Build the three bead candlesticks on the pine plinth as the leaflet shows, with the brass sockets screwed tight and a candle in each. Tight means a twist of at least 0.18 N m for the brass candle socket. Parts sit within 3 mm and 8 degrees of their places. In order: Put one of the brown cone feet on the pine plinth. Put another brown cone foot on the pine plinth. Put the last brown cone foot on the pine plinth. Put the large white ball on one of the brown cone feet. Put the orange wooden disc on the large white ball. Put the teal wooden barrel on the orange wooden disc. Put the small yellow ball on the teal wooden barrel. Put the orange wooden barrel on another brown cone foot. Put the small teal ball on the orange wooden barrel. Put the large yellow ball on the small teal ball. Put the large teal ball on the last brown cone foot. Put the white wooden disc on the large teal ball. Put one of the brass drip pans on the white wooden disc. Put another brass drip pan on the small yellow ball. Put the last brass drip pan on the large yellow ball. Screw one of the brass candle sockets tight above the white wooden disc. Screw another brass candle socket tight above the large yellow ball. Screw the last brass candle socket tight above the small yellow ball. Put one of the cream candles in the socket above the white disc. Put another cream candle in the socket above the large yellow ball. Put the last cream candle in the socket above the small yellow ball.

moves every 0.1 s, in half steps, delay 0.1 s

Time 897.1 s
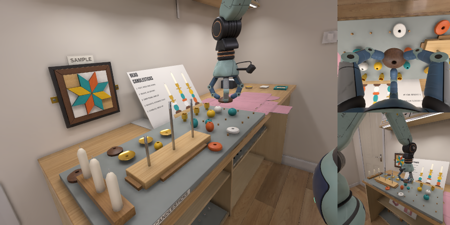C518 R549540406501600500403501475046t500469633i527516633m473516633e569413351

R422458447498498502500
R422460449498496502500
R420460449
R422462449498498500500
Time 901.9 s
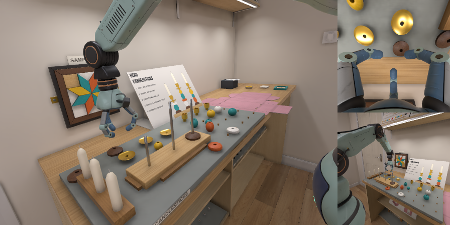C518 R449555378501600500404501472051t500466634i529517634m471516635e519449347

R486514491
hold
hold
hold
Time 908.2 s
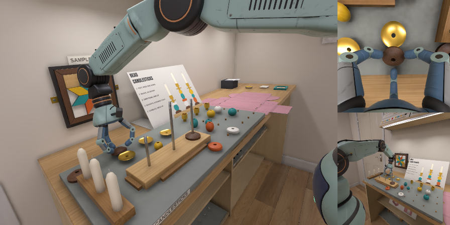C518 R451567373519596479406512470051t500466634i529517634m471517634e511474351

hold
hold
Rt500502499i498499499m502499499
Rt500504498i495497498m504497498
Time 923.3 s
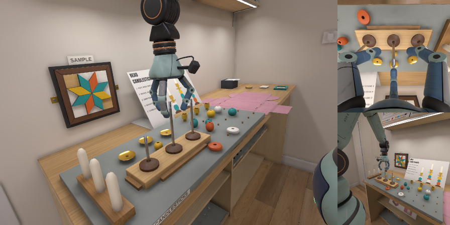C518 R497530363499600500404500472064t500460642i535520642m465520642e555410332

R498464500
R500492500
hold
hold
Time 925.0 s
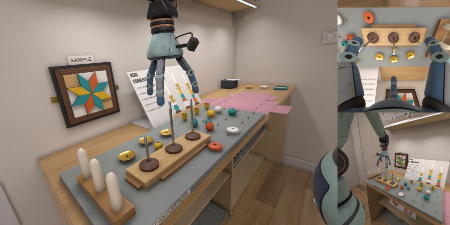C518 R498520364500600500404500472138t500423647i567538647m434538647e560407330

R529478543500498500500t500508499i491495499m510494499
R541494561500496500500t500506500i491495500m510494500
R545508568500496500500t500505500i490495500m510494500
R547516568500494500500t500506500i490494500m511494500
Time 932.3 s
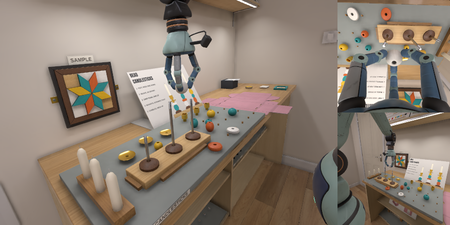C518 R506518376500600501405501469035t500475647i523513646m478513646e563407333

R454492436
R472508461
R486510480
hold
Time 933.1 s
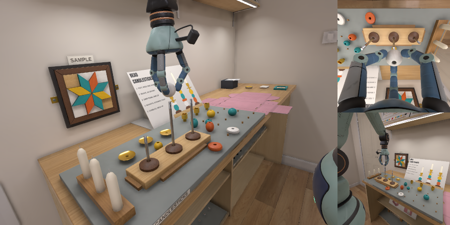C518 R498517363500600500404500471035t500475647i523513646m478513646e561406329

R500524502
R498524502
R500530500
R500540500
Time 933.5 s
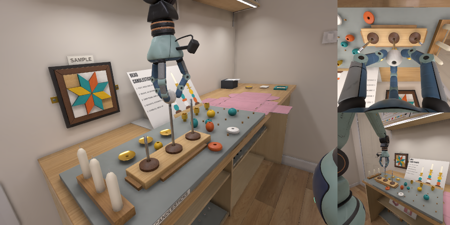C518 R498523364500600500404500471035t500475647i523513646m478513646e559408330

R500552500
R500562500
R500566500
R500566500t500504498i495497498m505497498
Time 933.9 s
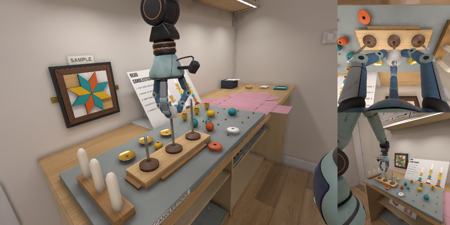C518 R498535364500600500404500471035t500475647i523513646m478513646e553411333

R500558500t500501500i498499500m502499500
R500542500t500499500i501501500m499501500
R500524500t500497500i503502500m497502500
Rt500495500i504503500m496503500
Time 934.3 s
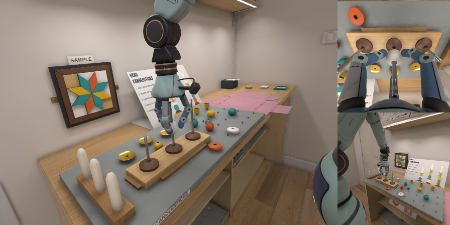C518 R497546364500600500404500471038t500474647i524514646m477513647e547416337

Rt500492500i507504500m493504500
Rt500494500i504502500m495503500
hold
R500490500
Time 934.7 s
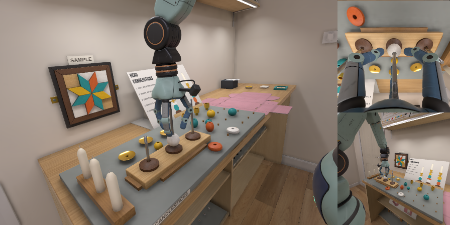C518 R497547364500600500404500471052t500466647i530517646m471517647e546417338

R500470500
R504446499500504500500t500497500i502501500m497501500
R511424502500510500500
R523422503500518500500
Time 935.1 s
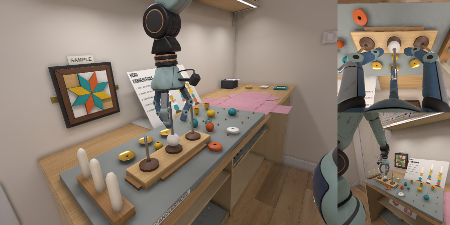C518 R498538364500600500404500473054t500465647i530518646m470518647e550414336

R542438506500526500500
R557456509500532498500
R568470511500534498500
R573488509500534498500
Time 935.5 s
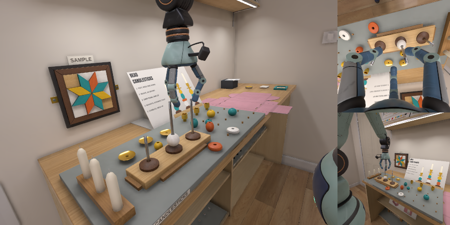C518 R508525365500600500400500494057t500463647i531518646m468518647e562407330

R575504509500536500500
R568524511500536500500
R555544509500534498500
R544558507500534498500
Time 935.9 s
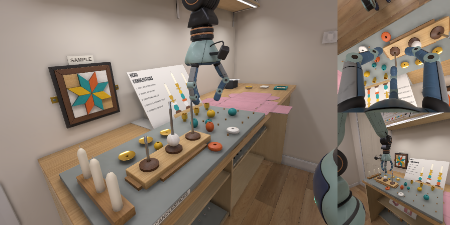C518 R523528368499600500402499521057t500463647i532518646m468518647e570403327

R531568504502534498500
R521572502502534498500
R513576502500534500500
R509574502500528500500
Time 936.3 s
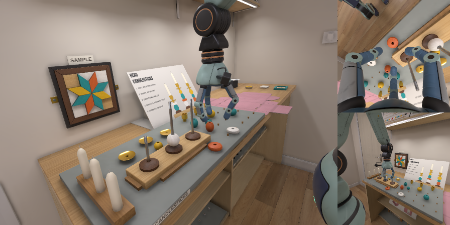C518 R530543369500600500411500545057t500463647i532518646m468518647e565407334

R504562501502516500500
R502542500502508500500
hold
R500504500
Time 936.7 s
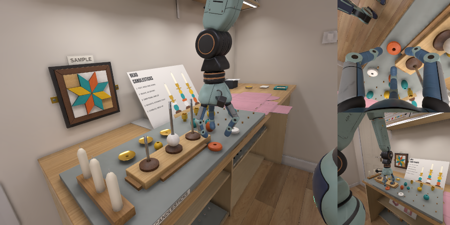C518 R531555369501600500417501555057t500463647i532518646m468518647e557413343

hold
hold
R500514500
R500532500
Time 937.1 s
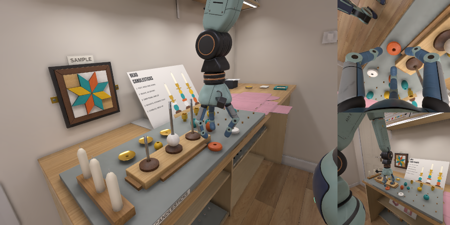C518 R531555369500600500417500555057t500463647i532518646m468518647e556414343

R498542500
R498544500t500506500i495497500m506497500
R500538500t500502500i498499500m503499500
R500530500t500505499i494496499m507496498
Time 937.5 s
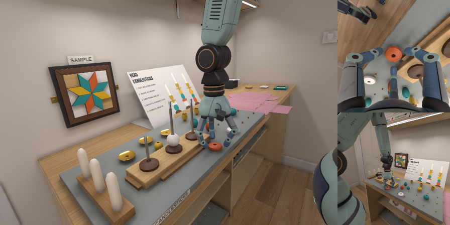C518 R530565369501600500417500555053t500466647i530517646m470517647e551419349

R500518500t500505500i496498500m505497500
hold
Rt500504501i497498501m503498501
Rt500499500i499500500m499501500
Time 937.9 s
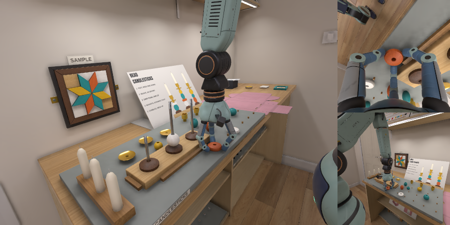C518 R530567369500600500417500555044t500470647i526515646m475515647e548422351

Rt500503499i496498499m504497499
Rt500506497i493496497m507495497
hold
R502500500t500506498m508495497
R500488500m507496498
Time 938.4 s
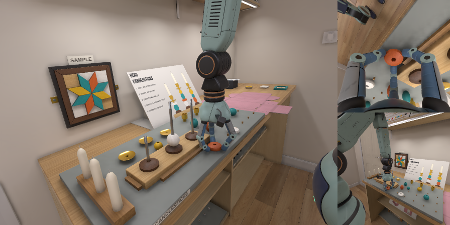C518 R530568369500600500417500555041t500471646i525515646m475514646e548422351

R500476500
R500468498
R500464500
R500476500
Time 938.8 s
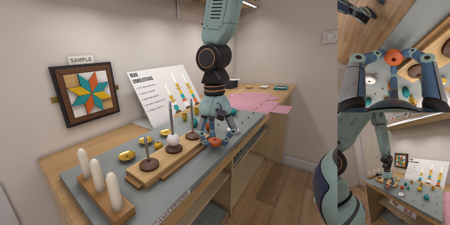C518 R530562369500600500417500555041t500471646i525515646m476514646e551419348

hold
hold
R498474500500496500500
R498446500500490500500
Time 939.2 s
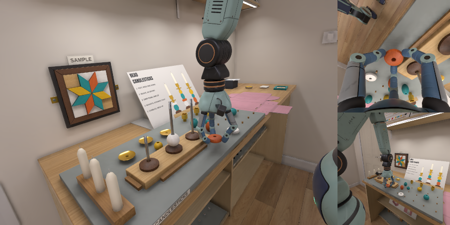C518 R530560369500600500416500555041t500471646i525515646m476514646e553417346

R496432499500478500500
R492426500498468500500
R487426498498466500500
R483426497500466500500
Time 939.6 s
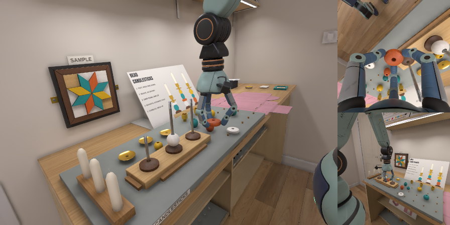C518 R529544369500600500408500539041t500471646i525515646m476514646e562409338

R477428497500464500500
R469430496500464500500i494496498m507495497
R460440494498464500500
R451448492498464500500
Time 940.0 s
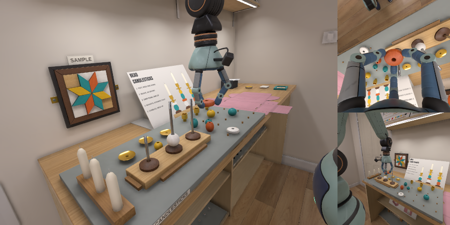C518 R523528368500600501401499513041t500471646i525514646m476514646e569404329

R441458492500464500500
R433468491500464500500
R429478490500466500500
R428484488498470500500
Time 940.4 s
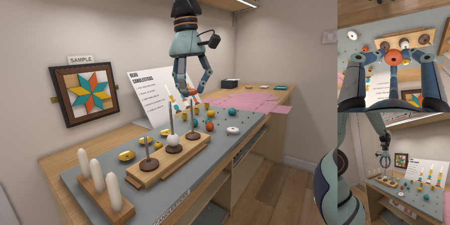C518 R510520366500600500401500485041t500471646i525514646m476514646e568404327

R436496489498478500500
R451508492500488500500
R473508497
hold
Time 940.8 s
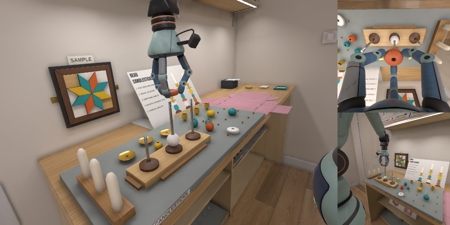C518 R498519363501600500404501472041t500471646i525514646m476514646e561407329

hold
hold
R500510500
R500522500
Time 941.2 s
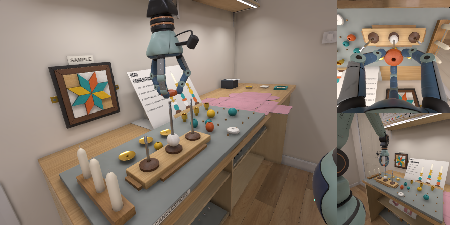C518 R497520363500600500404500472041t500471646i525514646m476514646e560407329

R500528500
R500530502
R500542500
R500558500m506494498
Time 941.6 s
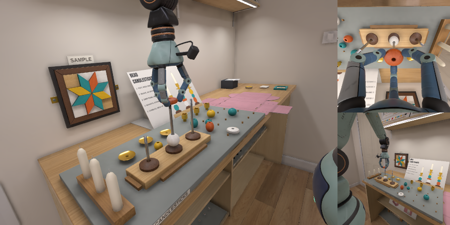C518 R497526364500600500404500472041t500471646i525514646m476514646e557409331

R500568500
R500570500t500504499i495497498m505496498
R502566500t500502500i499499500m502499500
R500552500t500499500i501500500m500501500
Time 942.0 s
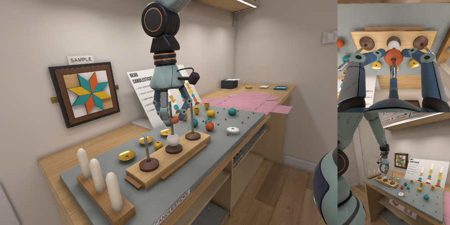C518 R497541363500600500404500472042t500470646i525514646m475514646e550414335

R500528500t500497500i503502500m498502500
Rt500495500i504503500m496503500
Rt500493500i506504500m493504500
R500500500t500496500
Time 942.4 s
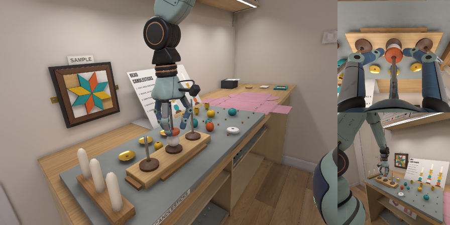C518 R497546363500600500404500472049t500466647i528516646m473516647e546417338

Rt500498500
R500492500
R500468500
R500442500500498500500t500505500i496498500m505497500
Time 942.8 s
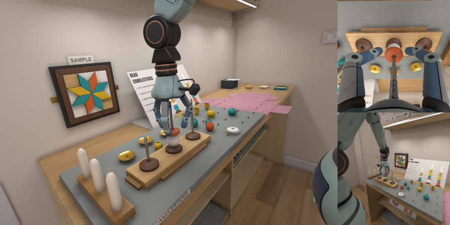C518 R497545364500600500404500472058t500463647i532519646m468519647e546416337

R501420504500496500500
R501406514500492500500t500505500
R502404532498488500500t500501500i499499500m501499500
R505430554498484500500t500504499i496497499m505497498
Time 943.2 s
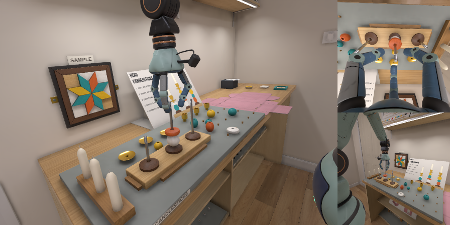C518 R498527366500600500405500467049t500468647i528517646m472516647e555410333

R508476578500482500500t500501500i499499500m501499500
R511518594500482498500t500503499i498498499m503498499
R516542597500482498500t500499501i499500501m499500501
R527552592502482500500
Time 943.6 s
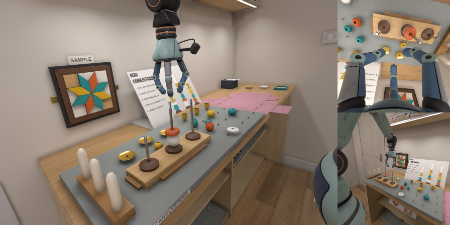C518 R500523383500600499411500455044t500471646i527515646m475515646e556411337

R538554586502482502500i500500501
R547552580502482502500
R556552572502482500500
R559556568502482500500
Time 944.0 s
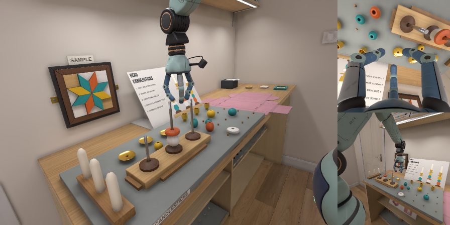C518 R508535402500600499418499443045t500469647i526515647m474515647e554418349

R558562562502484500500
R549562549502488500500
R533558532502492500500
R516544517
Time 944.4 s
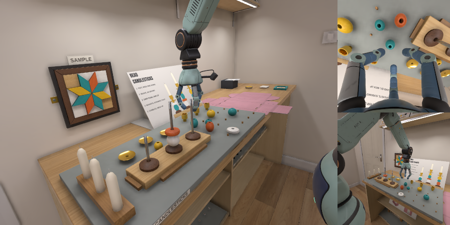C518 R520548414500600499425500434045t500469647i526515647m474515647e554425360

R505524505
R502506500
hold
R500500500
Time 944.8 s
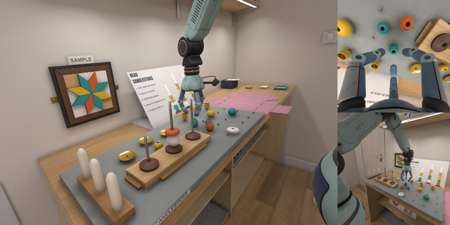C518 R521552415500600500425500434045t500469647i526515647m474515647e554428364

R500506500
R500520500
R498534500
R498544500
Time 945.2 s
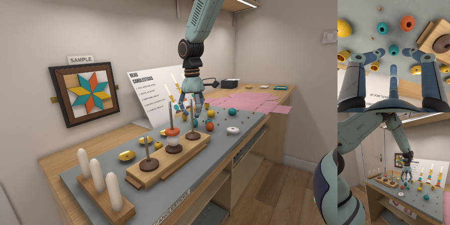C518 R521555416500600500425500434045t500469647i526515647m474515647e553429364

R500544498t500506500i491495500m509495500
R500536498
R500526500t500506500i495497500m505497500
R500514500t500506499i496498499m504498499
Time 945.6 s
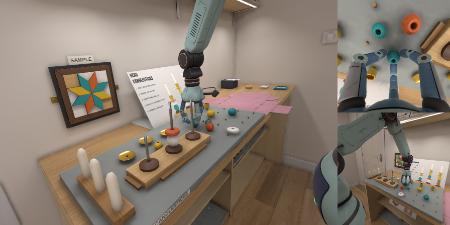C518 R521564415500600500425500434032t500474647i520511647m480511647e551434368

Rt500503499i497498499m504498499
Rt500505498i492496497m508496497
Rt500505497i492495496m508495496
hold
Rt500505498i493496497
Rm507496497
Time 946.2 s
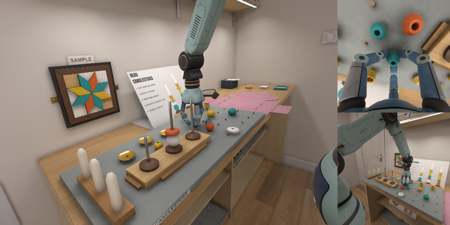C518 R521565415500600500425500434028t500476646i518510646m481510646e550435369

R500496500
R500486500
R500474500
R500464500
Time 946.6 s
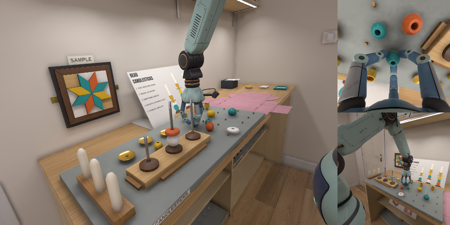C518 R521564415500600500425500434028t500476646i518510646m481510646e550434368

R500466500
R500482500
hold
hold
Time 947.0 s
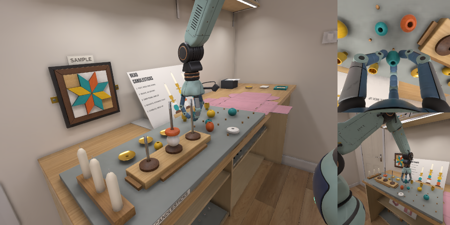C518 R521557415500600500425500434028t500476646i518510646m481510646e552431366

hold
R500476498
R496448493500502500500
R492428481500508500500
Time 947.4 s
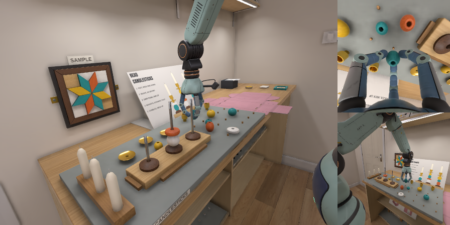C518 R520554415500600500425500434028t500476646i518510646m481510646e553430365

R485420468498514500500
R478418453498518500500
R474428442500520500500
R469436431500520498500
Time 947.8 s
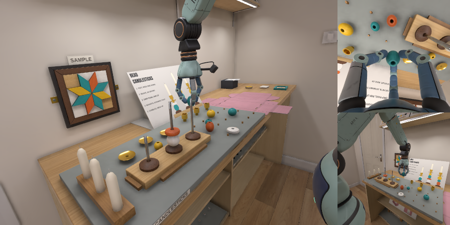C518 R517537407500600500418500443028t500476646i518510646m481510646e556420355

R466444425498518498500
R464452422498518500500
R463458418498520500500
R460462416498520500500
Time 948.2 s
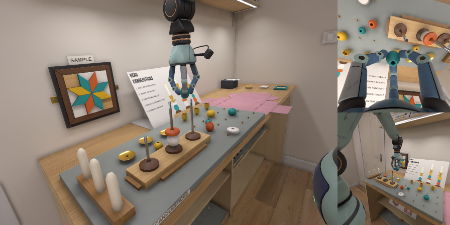C518 R510525390500600500411500455028t500476646i518510646m481510646e559412342

R460466416498518500500
R462470416498518498500
R463474420498516500500
R469486437498508500500
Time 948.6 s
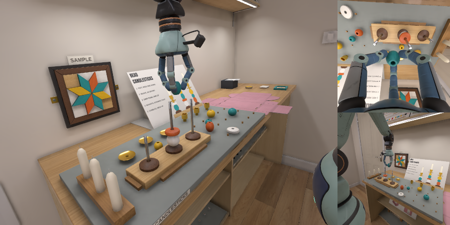C518 R502518372500600500405500468028t500476646i518510646m481510646e561407332

R478498453498504500500
R489504478
R496502493
hold
